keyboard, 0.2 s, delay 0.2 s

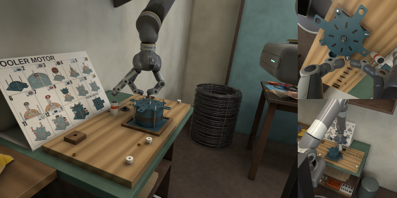R 0 251 761, 0 100 0, -99 0 -12, 12, tips 0 -19 157, 30 123 158, 0 17 160, -30 122 160. Camera 379, 2 34 94, 100 -6 0

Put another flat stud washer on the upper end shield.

> a6 f5 w20 e18 j1
